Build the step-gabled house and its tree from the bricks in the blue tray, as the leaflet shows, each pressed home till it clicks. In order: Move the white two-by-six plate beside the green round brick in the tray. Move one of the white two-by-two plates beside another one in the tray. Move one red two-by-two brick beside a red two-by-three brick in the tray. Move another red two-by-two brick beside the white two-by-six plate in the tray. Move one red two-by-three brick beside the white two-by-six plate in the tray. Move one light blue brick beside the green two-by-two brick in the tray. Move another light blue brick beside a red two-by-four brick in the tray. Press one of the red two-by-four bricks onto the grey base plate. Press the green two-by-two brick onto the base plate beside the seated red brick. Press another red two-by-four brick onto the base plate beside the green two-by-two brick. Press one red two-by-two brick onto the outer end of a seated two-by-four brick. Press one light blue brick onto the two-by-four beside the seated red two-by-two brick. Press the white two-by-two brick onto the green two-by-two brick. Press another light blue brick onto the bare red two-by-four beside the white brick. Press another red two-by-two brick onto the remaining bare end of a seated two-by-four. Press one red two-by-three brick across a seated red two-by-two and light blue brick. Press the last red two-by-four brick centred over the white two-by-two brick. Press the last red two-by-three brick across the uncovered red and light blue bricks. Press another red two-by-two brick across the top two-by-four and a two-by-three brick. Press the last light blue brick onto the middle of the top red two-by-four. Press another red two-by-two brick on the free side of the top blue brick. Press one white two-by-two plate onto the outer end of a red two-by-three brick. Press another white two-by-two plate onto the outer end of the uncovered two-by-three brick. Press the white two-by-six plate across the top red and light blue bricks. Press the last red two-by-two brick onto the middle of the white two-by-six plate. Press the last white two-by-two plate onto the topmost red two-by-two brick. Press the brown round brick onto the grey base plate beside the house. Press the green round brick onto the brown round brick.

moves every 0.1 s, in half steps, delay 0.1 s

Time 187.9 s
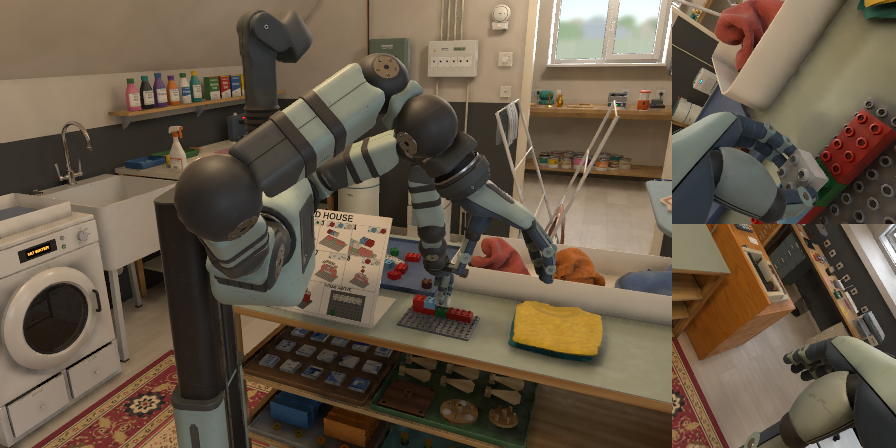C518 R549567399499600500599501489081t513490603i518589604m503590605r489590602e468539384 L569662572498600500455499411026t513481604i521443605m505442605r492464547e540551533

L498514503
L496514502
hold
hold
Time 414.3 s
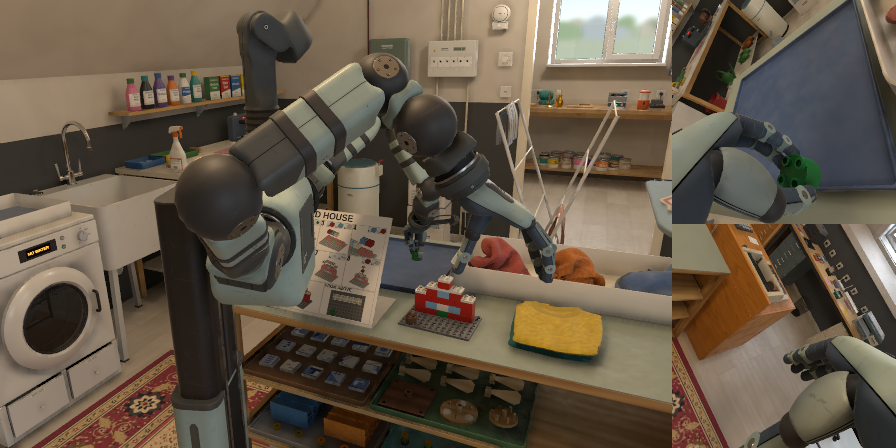C518 R549567399499600500599501489081t513490603i518589604m503590605r489590602e468539384 L555642600502600500522499403025t513480604i521443605m505443605r492464547e529538579

L481502390500488500500
L479504392500488500500
L477512392500488500500
L474522395498488499500
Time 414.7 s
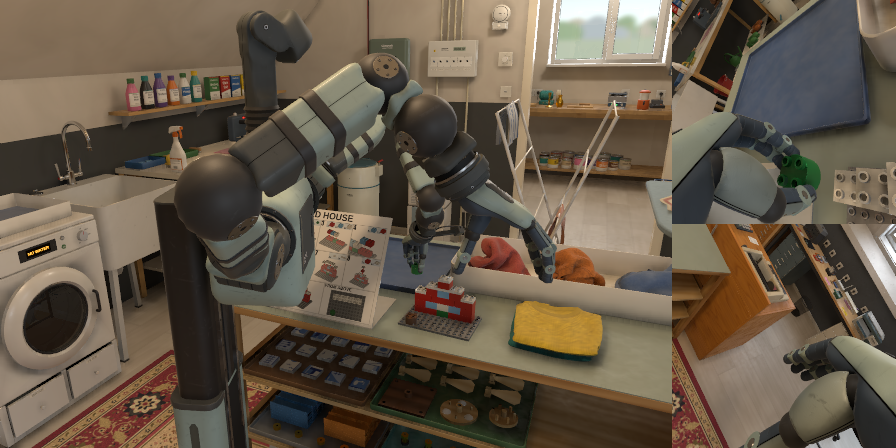C518 R549567399499600500599501489081t513490603i518589604m503590605r489590602e468539384 L551643576502600500531500405025t513480604i521443605m505443605r492464547e534539565

L478544418497490500500
L484564444499492502500
L491570471
L496564492498498499500
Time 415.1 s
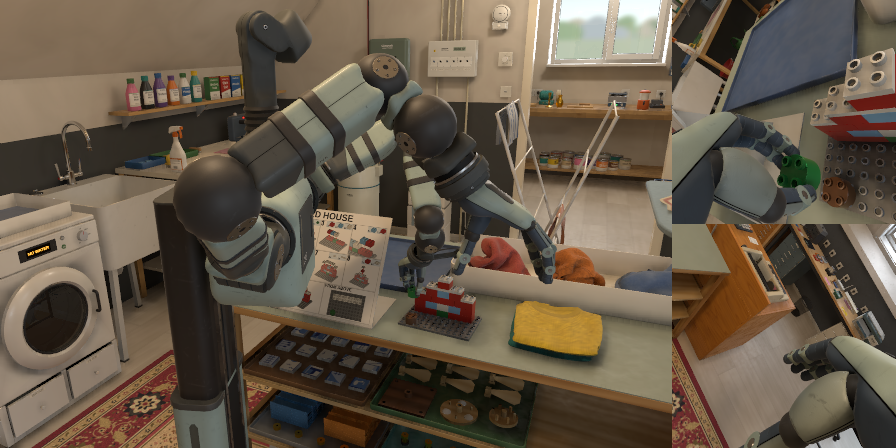C518 R549567399499600500599501489081t513490603i518589604m503590605r489590602e468539384 L547654562502600500536500407025t513480604i521443605m505443605r492464547e541548556

L498546503
L498530503
hold
hold
